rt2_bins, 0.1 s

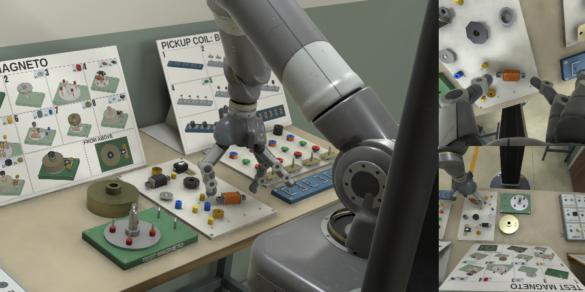R 542 -234 45, -1 -2 -100, -42 -91 2, 78, tips 0 -52 176, 30 125 157, 0 49 178, -30 125 157. Camera -412 871 778, 62 -68 -40, -70 -71 11

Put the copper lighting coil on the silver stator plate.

0 128 128 123 128 128 128 125 128 128 128 128 128 128 128 128 128 128 128 128
